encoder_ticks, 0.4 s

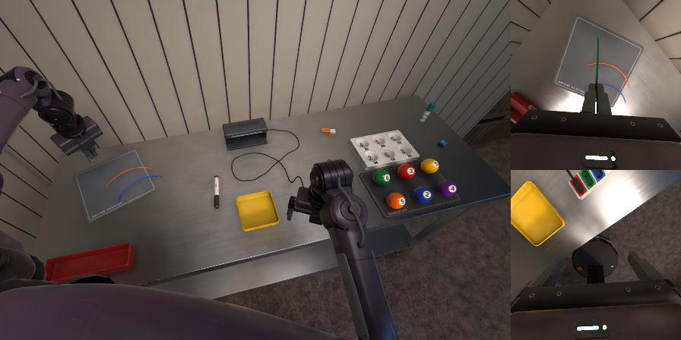R joints 6 -4 -24 100 -4 -107 28, 441 -44 176, 0 0 -100, 0 -100 0, 110. L joints 43 64 -34 45 -75 -29 126, 467 661 196, 7 19 -98, 93 -36 0, 2. Torso joints 945. Base. Camera 126 25 797, 57 16 -81, 28 -96 0
2119,2003,1771,3182,2007,832,2367,110,2540,2774,1661,2564,1200,1716,3478,2,945,0,0,2048

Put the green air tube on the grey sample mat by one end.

2118,2003,1771,3182,2007,832,2367,110,2580,2754,1647,2492,1221,1711,3410,0,945,0,0,2048
